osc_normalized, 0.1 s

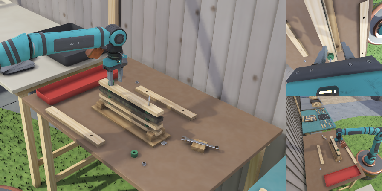R 646 -314 216, 0 -1 -100, -97 22 0, 47. Camera -587 -1222 1052, 73 45 -51, 54 -84 3

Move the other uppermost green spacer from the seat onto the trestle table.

[0.072, 0.089, 0.002, 0.000, 0.000, 0.000, 0.15]
